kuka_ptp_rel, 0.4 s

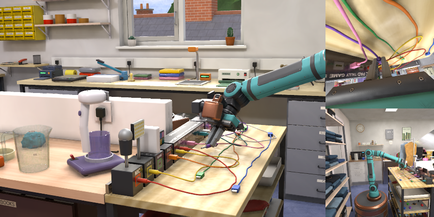R joints -7 -9 121 49 68 -99, 545 219 52, 3 71 -71, -100 5 0, 11. Base. Camera -343 1385 471, 68 -70 -19, -72 -69 -3

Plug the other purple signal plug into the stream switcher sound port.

PTP_REL {A1 -1.81, A2 -5.77, A3 2.51, A4 -2.71, A5 -11.09, A6 16.44}
GRIP(0.5)
